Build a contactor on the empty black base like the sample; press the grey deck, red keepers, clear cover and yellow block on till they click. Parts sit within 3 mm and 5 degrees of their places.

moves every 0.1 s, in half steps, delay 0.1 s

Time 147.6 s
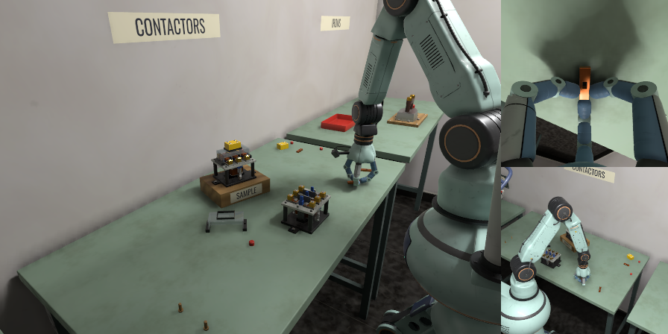C524 R591626495500600500547500588012t500485632i512508632m489506631e597483462

R460460467499460502500
R444462455499442502500
R438468450499430502500i498496498m501500500
R438472450498426503500i497496497m501499499
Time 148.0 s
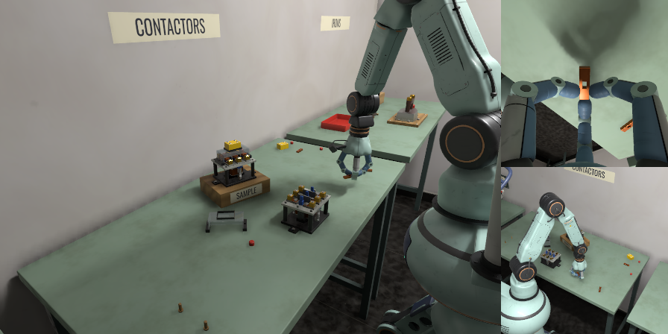C524 R583617488499600499520501598013t500485632i513508632m489507631e596477452

R442476451498424503500t500503498
R442476453498424503500i496496497m501499499
R445476453496424502500m501499500
R447478454496424502500
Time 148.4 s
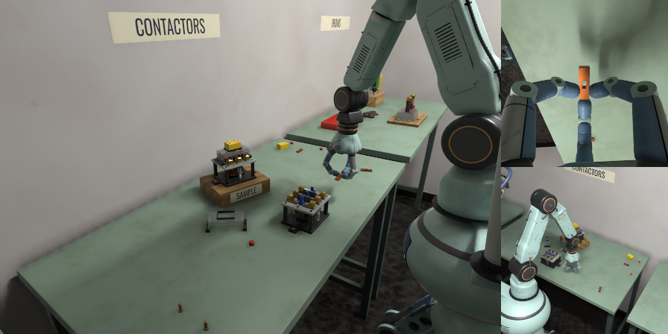C524 R570611478498600498463501593012t500485632i513507632m489506631e594473443

R447478454496422502500
R445478453497422500500
R448478453497424500500
R446478451496424499500
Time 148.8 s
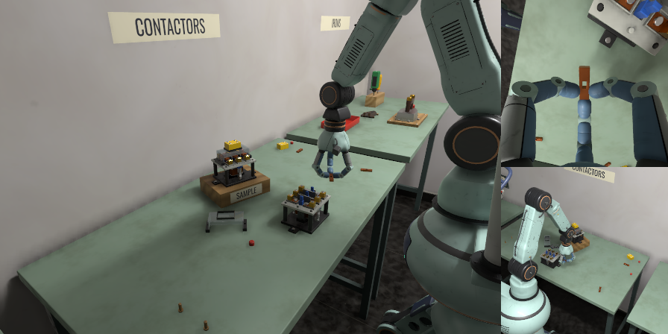C524 R558606467500600495418503557012t500485632i513507632m489506632e593472436

R445476450496424499500
R442476448496426499500
R440476444497428500500
R440480444497432500500
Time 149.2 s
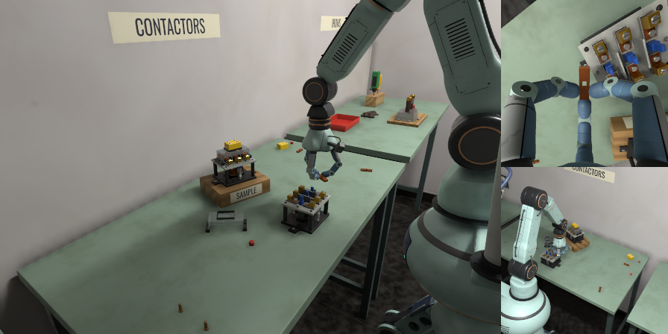C524 R546601457504600494400505503012t500485632i513507632m489506632e590471431

R451494452497448500500i496495496m500500501
R462510464498464499500
R479522481498482499500
R492526494
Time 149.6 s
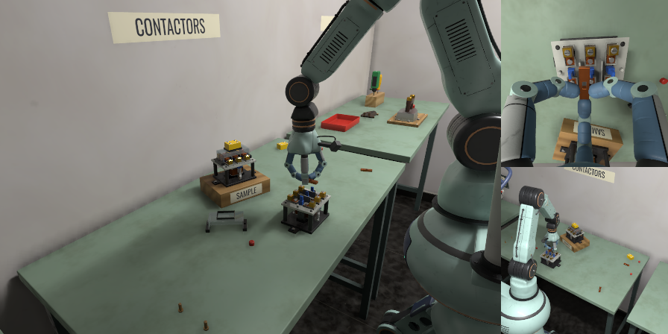C524 R535600446507600495407505463013t500485632i513507632m489506632e585473429

R497518500
hold
hold
hold
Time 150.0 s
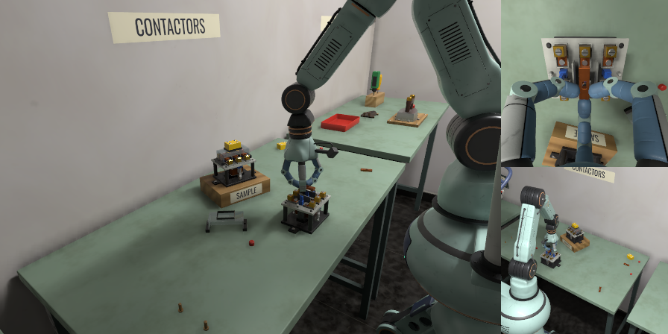C524 R534603445508600495408505461013t500485632i513507632m489506633e582474430

R501506498505500504500
R500512497508498506500
R500512497506498505500i497495497m501499499
R498510499
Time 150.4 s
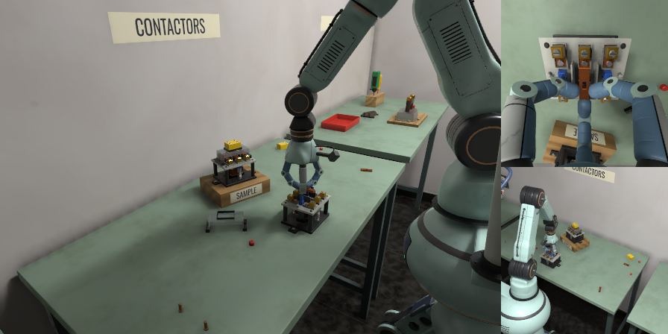C524 R534605445505600498408504460013t500485632i513507632m489506633e582474429

R500510500
R500508500
R500504500
hold
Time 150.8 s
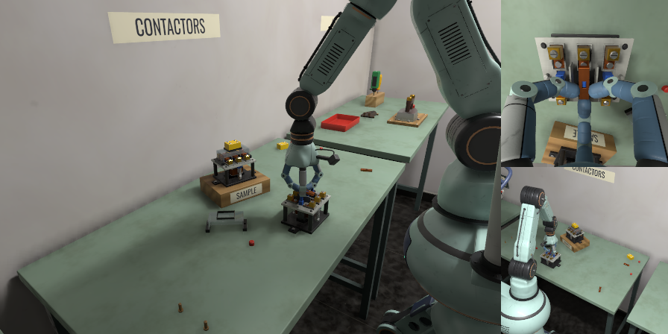C524 R534607445504600499408504460012t500485632i513507632m489506632e581475429

hold
Rt500502499i498498499
Rt500500501i499500500
Rt500498500i502501500m498501500
Rt500496500i503502500m497502500
hold
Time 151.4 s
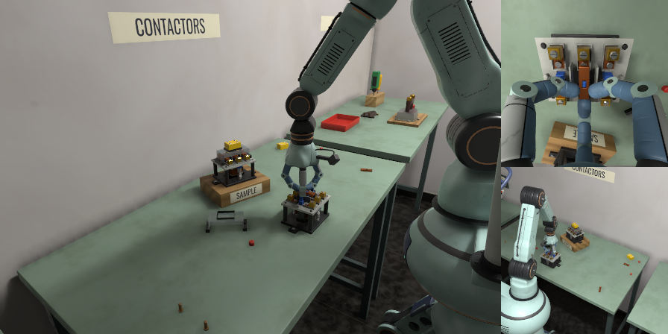C524 R534607445504600499408504460013t500484633i513507632m489506632e581475429

hold
Ri503501500
Ri503502501m499501500
hold
Rt500498501
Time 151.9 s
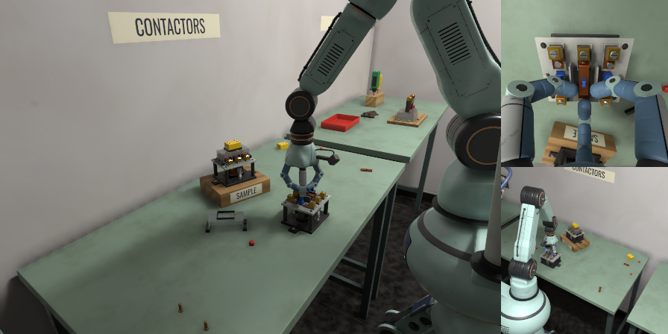C524 R534607445504600499408504460019t500482632i515508631m486508632e581475429

Ri502502502
hold
Ri503502502
R500494500t500498501
R500478500i503502502
R501460498t500501500i500500501m499500500
R501450498i498499500m498501501
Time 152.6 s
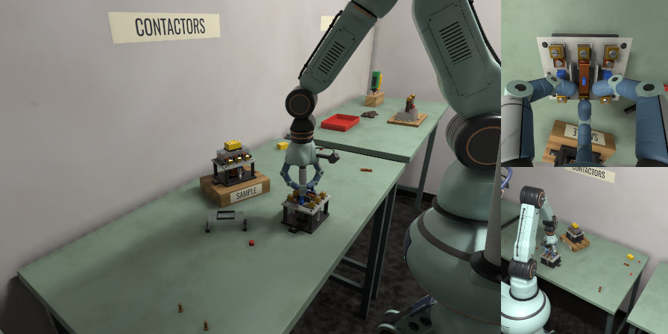C524 R534605445504600499408504460022t500480633i518510633m486508632e583474429

R502458501
R499480502
hold
hold
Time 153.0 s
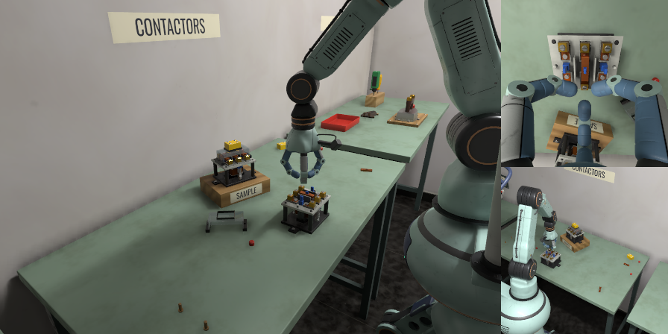C524 R534597445504600499408503460021t500481632i516509633m484509633e588471427

hold
B500499500
B502495500
B503488500
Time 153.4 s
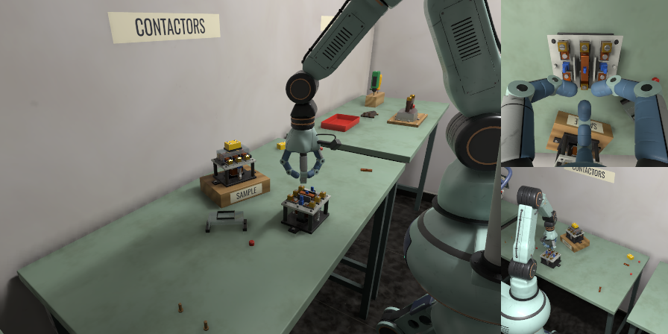C524 R534597445504600499408504460021t500481632i516509633m484509633e588471427

B505481500
B506475500
B507471500
R502500501 B508469500
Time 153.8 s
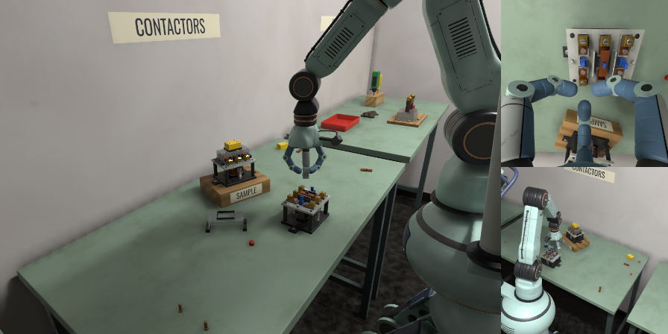C524 R537597454504600499408504460021t500481632i516509633m484509633e591471434

B509466500
B509466500
B509466500
B508468500
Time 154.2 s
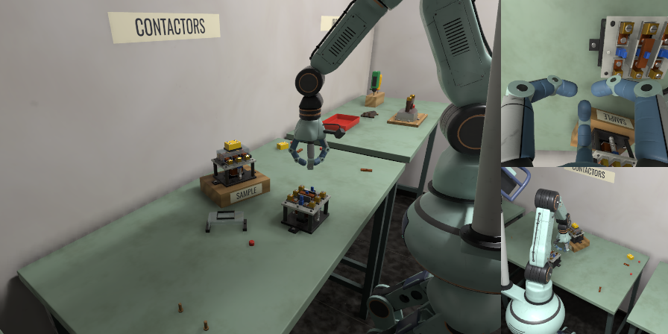C524 R543597468504600499408503460021t500481632i516509633m484509633e597471448

B507471500
B507475500
B505480499
B504486499
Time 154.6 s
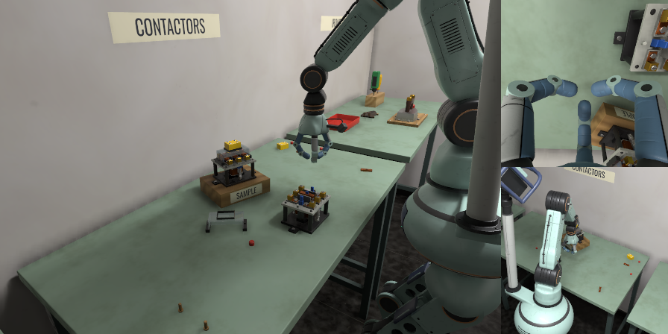C524 R548597480504600499408503460021t500481632i516509633m484509633e601471460

B502492500
hold
hold
hold
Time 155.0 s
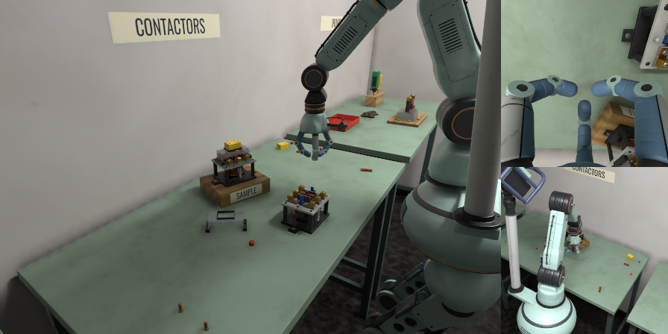C524 R549597483504600499408503460021t500481632i516509633m484509633e603471464

hold
hold
R500502513500504500500t500499500i501501500m499501500
R502506527500508500500
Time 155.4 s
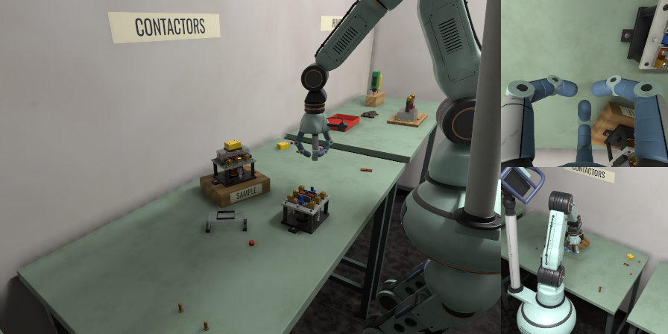C524 R549597483504600499408504460021t500481632i516509633m484509633e603471464

R503508542500512500500t500499500
R503510552500518500500
R503514568502526501500
R506518585502534501500
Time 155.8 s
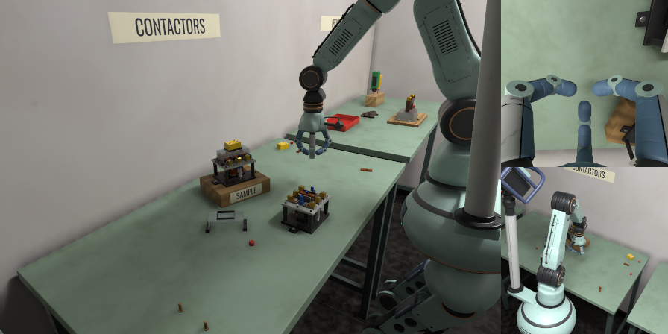C524 R549599493504600498404503471023t500480633i517510633m483510633e601472468

R505522602502544501500
R507524613502552501500
R507524619502558501500
R506524620502562501500
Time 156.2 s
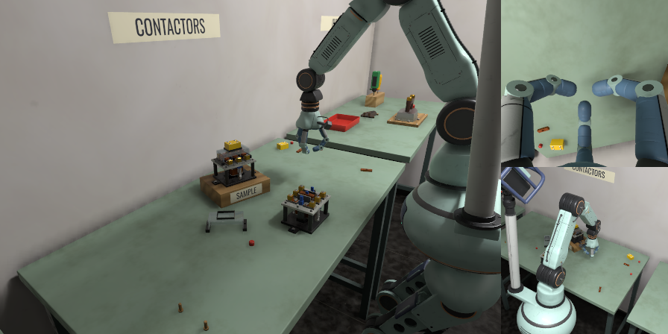C524 R550603516503600497400503506024t500480633i517510633m483510633e597477478

R506524620503564502500
R507524619504564501500
R507524619504562501500
R507524619504562501500
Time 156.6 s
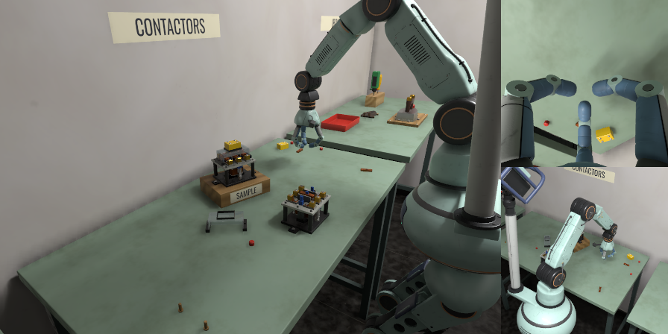C524 R552609542501600498414502551024t500480633i517510633m483510633e594486492

R507524619503558500500
R504524616503554500500
R504526606504546501500
R504528591504538501500
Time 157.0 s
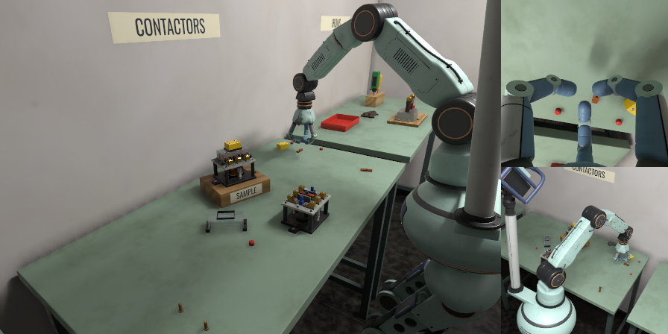C524 R553614567500600498443502582024t500480633i517510633m483510633e592499507

R503532565502526501500
R501534541502516501500
R499534522502508501500
R500528507
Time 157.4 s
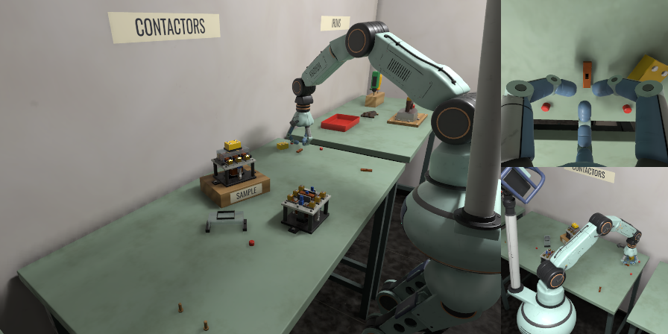C524 R554621580500600499459501591024t500480633i517510633m483510633e591511516

R499516502
R500506500
hold
hold
R500506500
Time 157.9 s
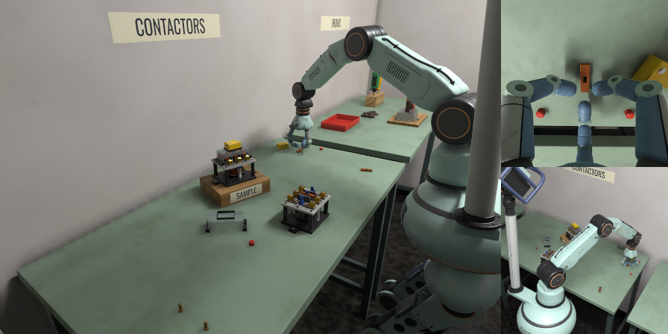C524 R554624581500600500459500591024t500480633i517510633m483510633e591514518

R500514500501502498500
R500516500
R500514500
R500514500
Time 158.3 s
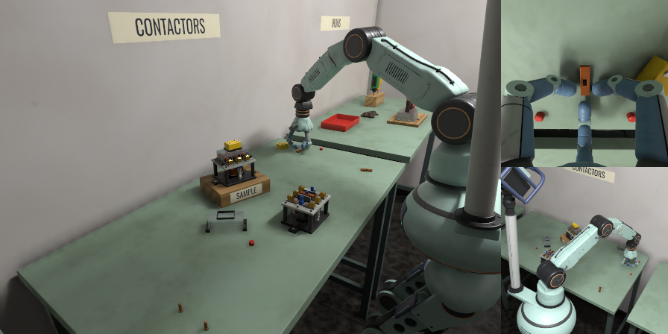C524 R554626581500600500460500592024t500480633i517510633m483510633e590515518

R500514500
hold
R500504500
Rt500505500i496498500m504497500
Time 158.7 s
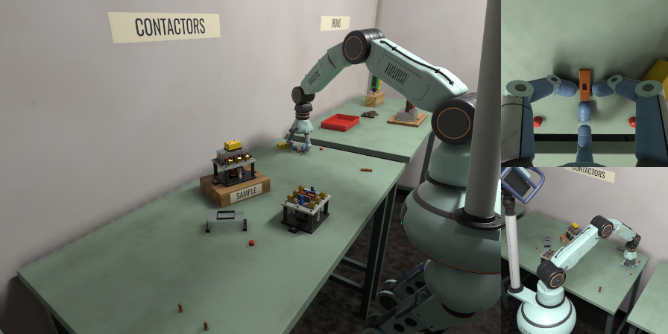C524 R554628581500600500460500592023t500480632i517510632m483510632e590516519

hold
Ri496498500m504497500
Rt500504500i496498500m504498500
Rt500499500i501500500m504498500
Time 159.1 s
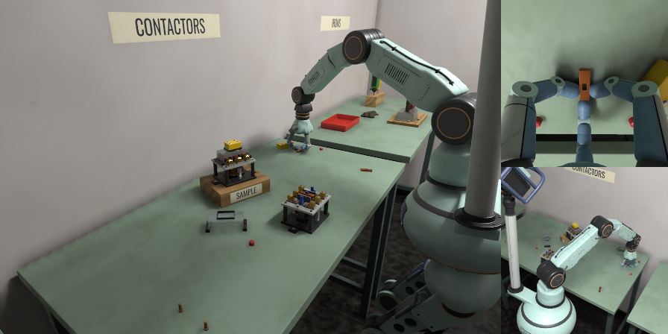C524 R554628581500600500460500592014t500485632i513508632m487507632e590516519

Rt500500499i498499499m502499499
Rt500502498i496497497m503498497
Rm502499498
Rt500503499i496497498
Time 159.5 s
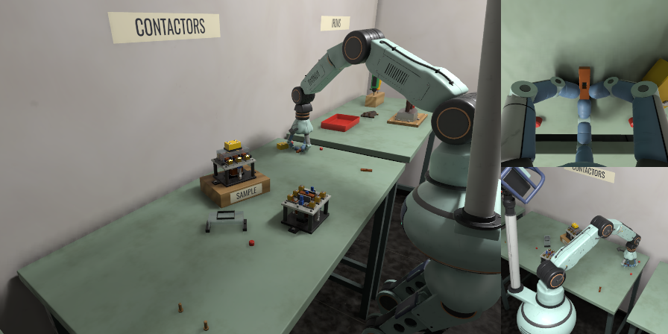C524 R554629581500600500460500592012t500485632i513508632m489506631e590516519

hold
hold
R500488500i496496498
R500472497
R497462485500496500500
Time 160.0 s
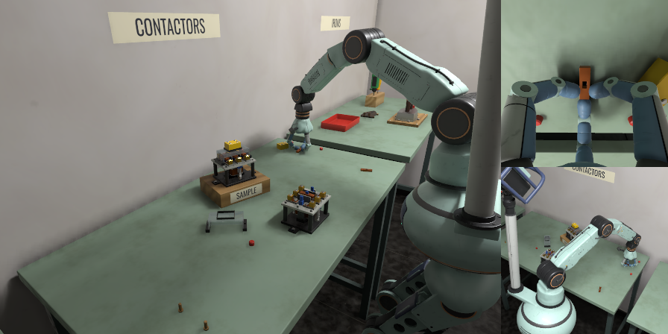C524 R554627581500600500460500592012t500485632i512508632m489506631e590516519

R494462468500492500500
R491468443500488500500
R487472422499482502500
R483476401497474500500
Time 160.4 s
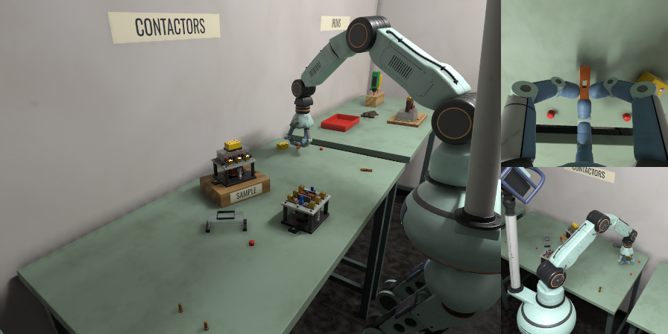C524 R552619572500600500453500588012t500485632i512508633m490506631e591507513

R479478389497468500500t500503498i496495496m501500500
R479480383497466500500
R479480383497464500500
R479478383497462500500
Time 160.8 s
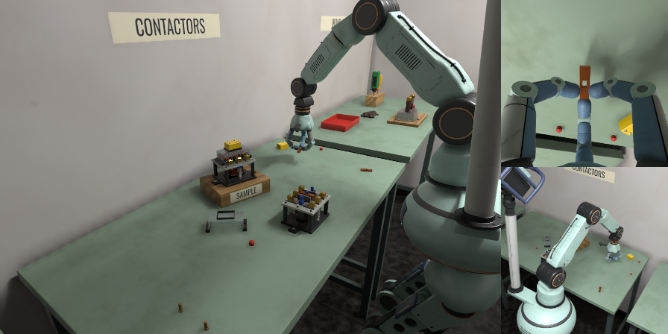C524 R548615547499600499434500575012t500485632i512508632m490506631e590495500

R480478384496460499500
R480480384496458499500m500500501
R480480384496458499500
R479480386496458499500
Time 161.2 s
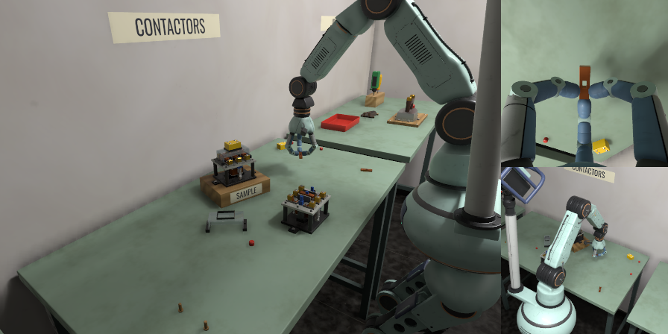C524 R544610522500600498414501551012t500485632i512508632m489506632e590485487

R479480383496456499500
R477480385496456499500
R479480386496458499500
R479480386496460499500
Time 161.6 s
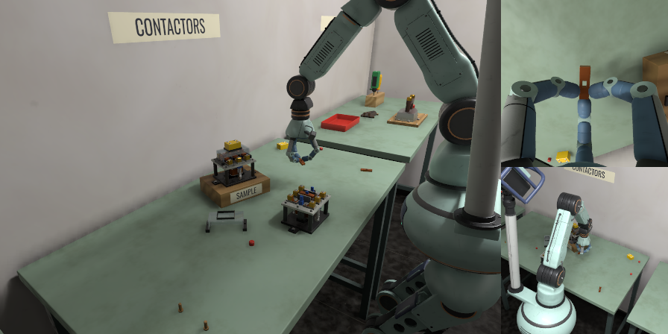C524 R539606497501600496402502521012t500485632i512508632m489506632e591479475

R479480383496460499500
R479480383496460499500
R477480382496462499500
R476478383496464499500
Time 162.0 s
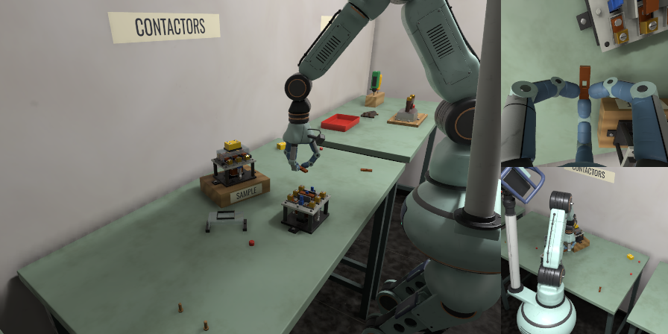C524 R535601471504600495401503490012t500485632i512508632m489506632e592476464

R478480387497468498500
R482486395497474498500
R482492408497478500500
R485506431497484500500
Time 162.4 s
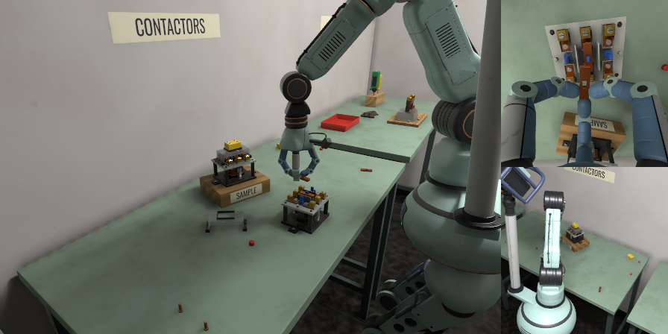C524 R531598448506600495405504468012t500485632i512508632m489506632e591476455

R491520456497490500500
R494526478
R497524490
R498516499
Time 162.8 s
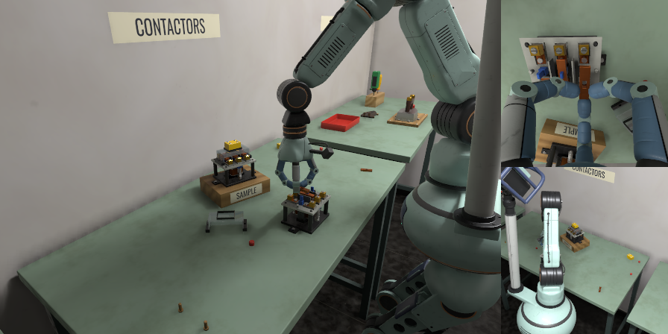C524 R529602439506600495408504462012t500485632i512508632m489506632e587478451

hold
hold
hold
R501506498500494497500
R501514498498490496500
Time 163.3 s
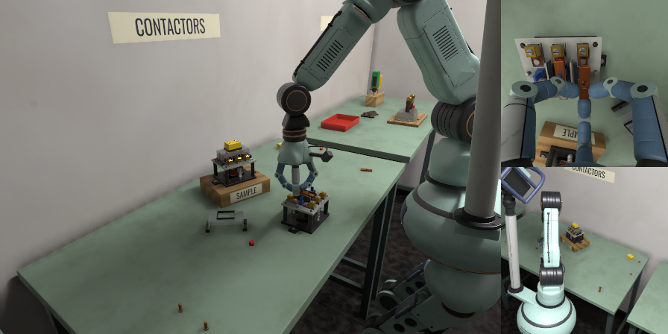C524 R529603439506600494408503462012t500485632i512508632m489506632e586479451

R500514500
R500512503500498500500
R502510501i497495497m499499500
R500508500
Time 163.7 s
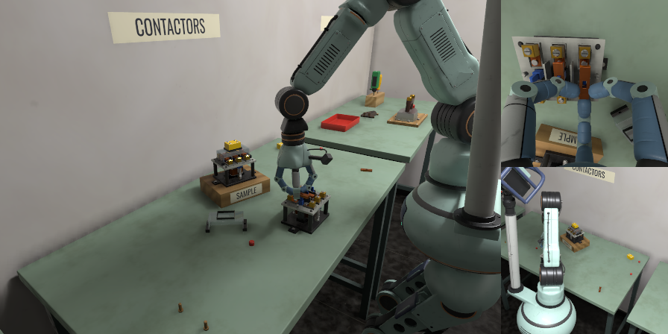C524 R529606439508599494409505458012t500485632i512508632m489506632e583480451

R500504500
R500502500
hold
hold
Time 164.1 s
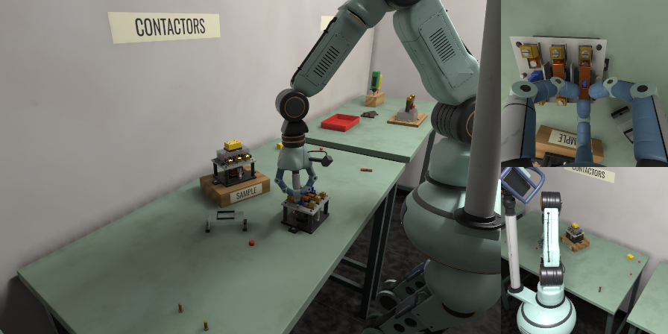C524 R529607439508600494410505458012t500485632i512507632m489505632e583480451

Rt500502499i498497498
Rt500501500i499500500
Rt500498500i502501500m498501500
Rt500496500i503502500m497502500
hold
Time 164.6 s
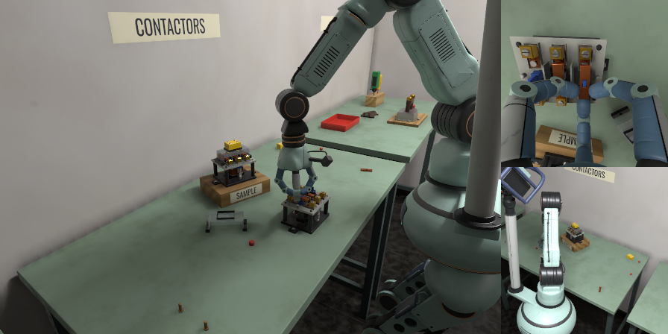C524 R529607439508600494410505458014t500484632i513508632m489505631e583480451

Ri502501500
Rm498501501
Rt500499500m498501501
Rm497501501
Rm497502501
Rm497502502
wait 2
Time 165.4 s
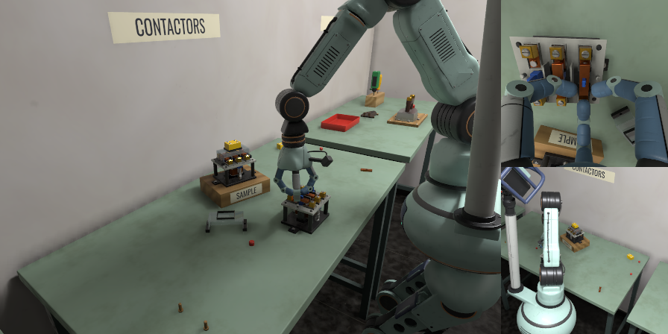C524 R529607439508600494409505458020t500481632i515509632m486507631e583480451

hold
R502488501
R505474504t500499500i502501500m497502502
R512470514500508500500
R521474529500518500500m499501500
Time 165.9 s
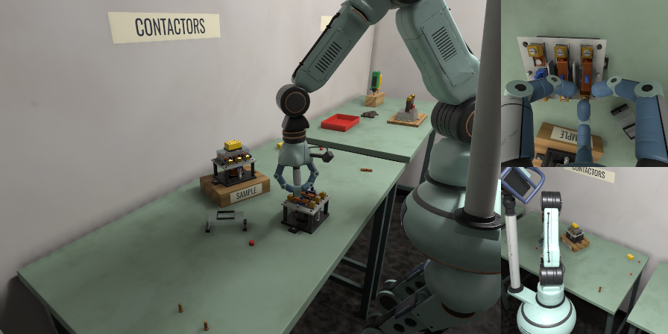C524 R530603440508600494409504458022t500480632i516510632m484508633e585479452

R528486552502536501500i501500500
R531502574502554501500
R536512588502566501500t500500501m500501500
R538514589503572500500
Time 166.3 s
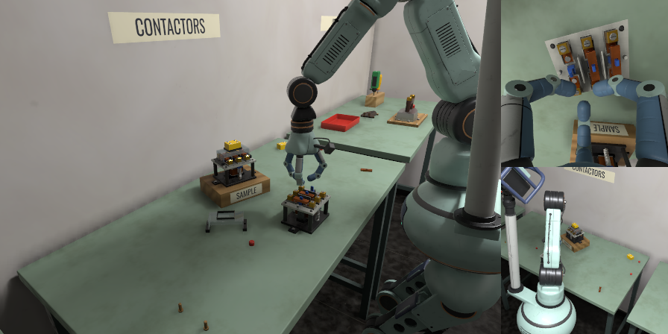C524 R536602452505600492401504489024t500480632i517510632m483509633e591475456

R542514587503574500500
R544514584503574500500
R550514583503574500500
R555514583506572499500
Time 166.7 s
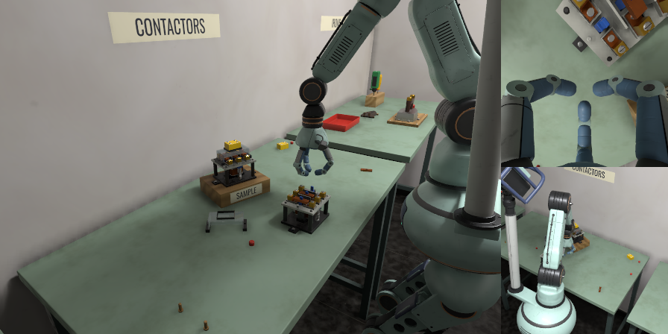C524 R545605471500600492410504544024t500480633i517510632m483510633e597474463

R559514581506572499500
R565514580504574498500
R570512576504574498500
R577512577504574498500
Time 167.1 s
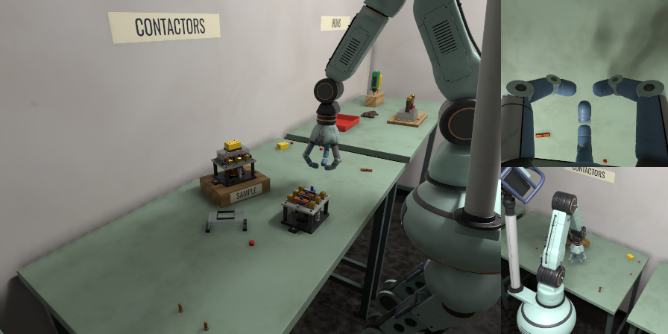C524 R559608489498600495448503585024t500480633i517510632m483510633e602472468

R584514572502572497500
R589514568502572497500
R594514564502572497500
R599516561502574497500
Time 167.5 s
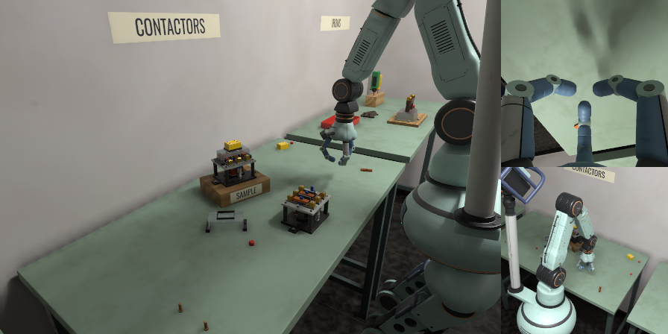C524 R577610504497600498501502600024t500480633i517510632m483510633e607472474

R603516556502572497500
R604516549501568496500
R596520538501560496500
R581524532501550496500
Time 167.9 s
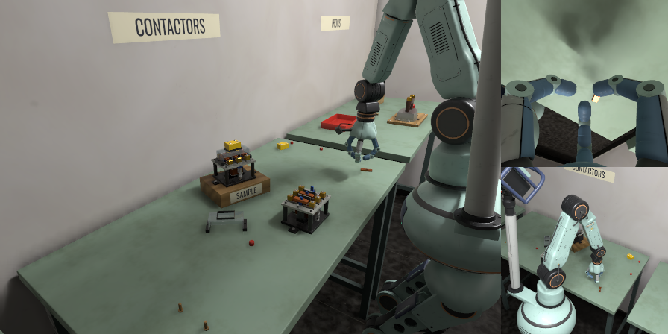C524 R599614516498600499551502586024t500480633i517510632m483510633e613472481

R558530527501536496500
R533534520500522497500
R514532511501510498500
R506528505
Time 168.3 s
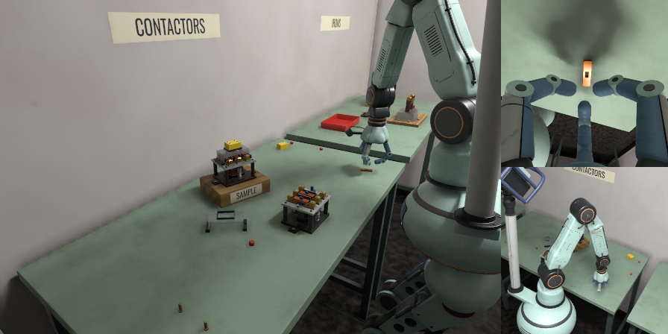C524 R610620521500600499571501571024t500480633i517510632m483510633e615476490

R502516501
hold
hold
R498510499500502500500
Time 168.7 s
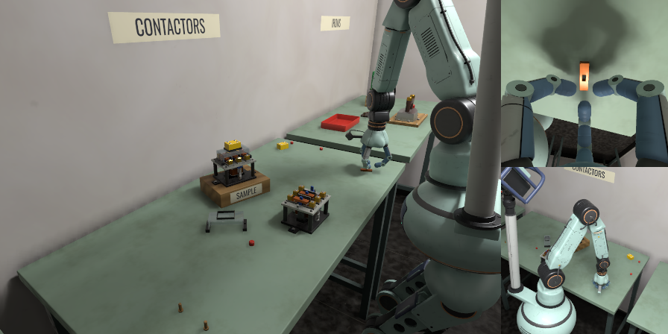C524 R611623521500600500571500571024t500480633i517510632m483510633e614478494

R500520497500506500500
R500520500
R500516500
R500514500
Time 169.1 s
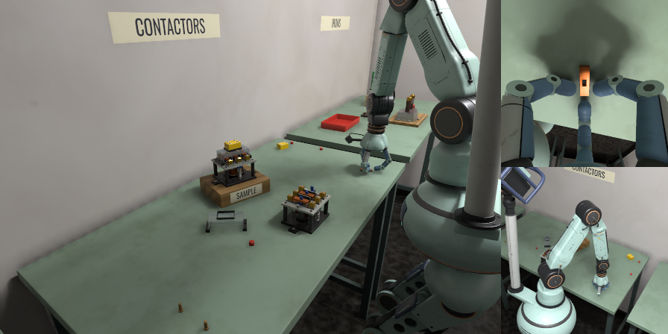C524 R611627521500600500573500569024t500480633i517510632m483510633e613480496

R500512500
hold
hold
R500504500t500504500i496498500m504498500
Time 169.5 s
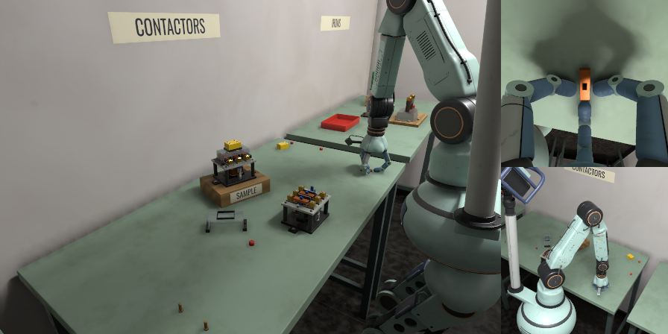C524 R610628521500600500573500569024t500480632i517510632m483510632e612481498

hold
Rt500504501i496498501
Rt500503501i497498501m503498501
Rt500503501i497498501m503498501
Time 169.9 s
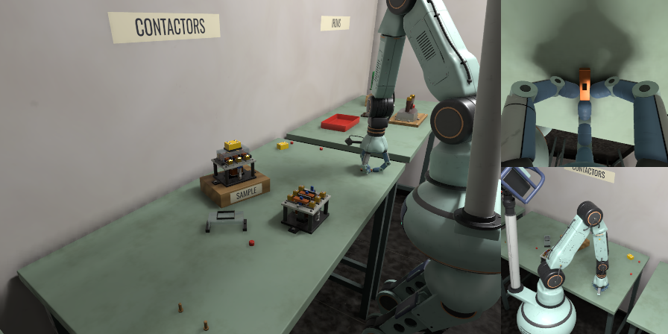C524 R611628521500600500573500569015t500485632i513508632m487508632e612482498

Rt500498500i501500500m504498500
Rt500500499i498498498m501499499
Rt500502498i495497497m503498497
hold
